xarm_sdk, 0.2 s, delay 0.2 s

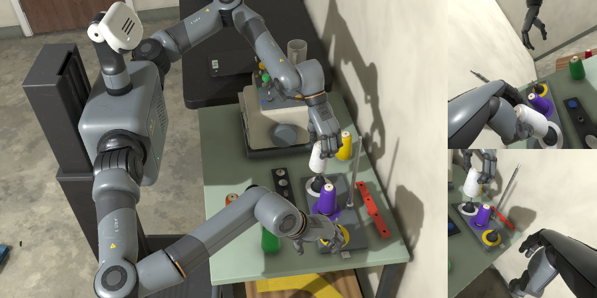R 538 -317 176, 0 0 -100, 92 38 0, 56, tips 17 10 123, 27 83 125, 6 83 125, -16 83 121. L 583 11 181, -1 0 -100, -47 88 0, 36, tips 17 -20 124, 26 -72 125, 6 -73 125, -14 -65 121. Camera 430 -995 1184, -9 71 -70, 100 4 -8
right.set_servo_cartesian([538.2, -317.2, 175.6, -179.8, 0.1, 112.5])
right.set_gripper_position(497)
right.move_thumb(16.7, 10.3, 123.1)
right.move_index(26.8, 82.9, 125.0)
right.move_middle(5.6, 83.0, 124.9)
right.move_ring(-15.8, 83.1, 121.0)
left.set_servo_cartesian([583.2, 10.5, 180.8, 179.8, -0.5, -151.7])
left.set_gripper_position(317)
left.move_thumb(17.2, -20.0, 123.5)
left.move_index(25.8, -71.7, 124.8)
left.move_middle(5.6, -72.8, 125.1)
left.move_ring(-14.2, -65.0, 121.3)

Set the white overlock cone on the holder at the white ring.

right.set_servo_cartesian([537.9, -317.6, 175.2, -179.8, 0.0, 112.4])
right.set_gripper_position(499)
right.move_thumb(16.1, 10.6, 123.0)
right.move_index(27.3, 82.9, 125.0)
right.move_ring(-15.9, 82.6, 121.0)
left.set_servo_cartesian([594.1, 17.0, 178.7, 179.8, 0.0, -150.3])
left.set_gripper_position(188)
left.move_thumb(20.1, -45.4, 116.5)
left.move_index(24.8, -56.1, 120.8)
left.move_middle(5.6, -61.3, 121.6)
left.move_ring(-14.4, -65.5, 121.3)
